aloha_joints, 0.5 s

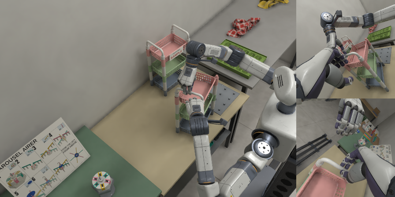R joints 102 2 -58 68 105 -92 -22, 485 119 429, -1 -2 -100, -11 99 -2, 7, tips 15 34 124, 24 56 126, 6 56 125, -10 43 56, -22 42 51. L joints 105 84 -59 123 127 -64 -5, 383 224 450, 23 -35 -91, -51 75 -42, 42, tips 15 -18 124, 21 -75 125, 4 -75 125, -13 -76 121, -28 -78 109. Torso joints 588. Base. Camera 38 945 1508, 43 -48 -77, -81 -58 -9
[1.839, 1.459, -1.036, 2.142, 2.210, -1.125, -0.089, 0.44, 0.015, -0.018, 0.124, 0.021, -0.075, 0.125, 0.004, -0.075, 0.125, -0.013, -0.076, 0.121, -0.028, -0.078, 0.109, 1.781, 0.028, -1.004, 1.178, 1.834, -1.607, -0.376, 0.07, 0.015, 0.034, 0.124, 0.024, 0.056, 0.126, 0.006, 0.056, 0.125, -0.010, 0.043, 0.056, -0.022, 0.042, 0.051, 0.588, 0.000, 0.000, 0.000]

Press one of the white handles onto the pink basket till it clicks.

[1.839, 1.459, -1.036, 2.142, 2.210, -1.126, -0.089, 0.44, 0.015, -0.018, 0.124, 0.021, -0.076, 0.126, 0.004, -0.075, 0.125, -0.013, -0.076, 0.122, -0.027, -0.077, 0.109, 1.766, 0.036, -1.007, 1.199, 1.827, -1.599, -0.373, 0.00, 0.018, 0.053, 0.116, 0.021, 0.044, 0.121, 0.006, 0.049, 0.121, -0.010, 0.043, 0.056, -0.021, 0.041, 0.052, 0.588, 0.000, 0.000, 0.000]
